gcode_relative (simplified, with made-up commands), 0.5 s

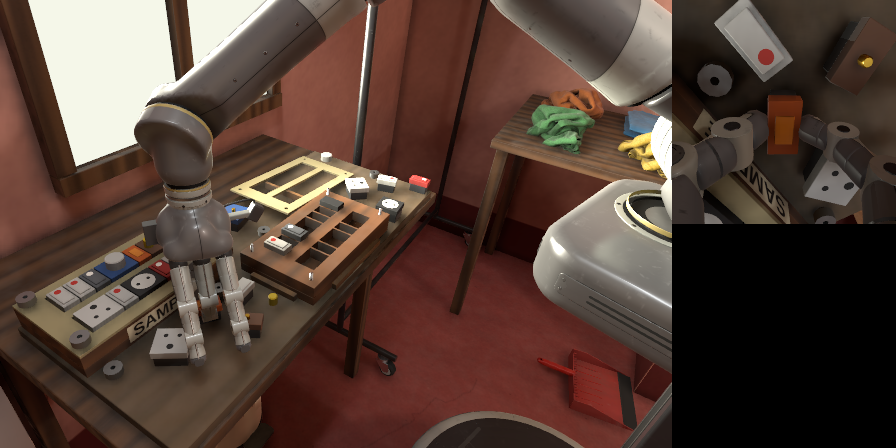R 498 453 59, -9 2 -100, -95 29 9, 18, tips 0 -22 175, 30 116 164, 0 19 177, -30 116 164. Camera 4 662 566, 59 -57 -57, -66 -75 7

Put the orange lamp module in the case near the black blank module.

G91 G1 X8.2 Y-29.3 Z62.9 A-0.5 B0.0 C-5.7 S3.0
M100 (index) 0.0 -10.5 6.2
M100 (ring) 0.0 -10.5 6.2
